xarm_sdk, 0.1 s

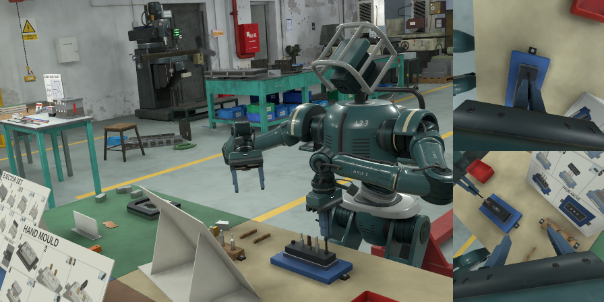R 421 -173 209, 39 48 -79, 77 -64 -1, 74. L 428 131 130, 0 0 -100, 100 0 0, 5. Base. Camera 1513 945 703, -65 -72 -23, -73 68 -9
right.set_servo_cartesian([421.2, -172.8, 208.5, -179.2, -37.9, 49.6])
right.set_gripper_position(573)
left.set_servo_cartesian([427.6, 131.4, 130.4, 180.0, -0.3, 89.8])
left.set_gripper_position(41)
base.move(0.0, 0.0, 0.0)

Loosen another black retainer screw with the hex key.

right.set_servo_cartesian([421.2, -172.9, 208.5, -179.2, -37.9, 49.6])
left.set_servo_cartesian([428.0, 133.4, 144.4, 180.1, 0.2, 87.8])
left.set_gripper_position(1)
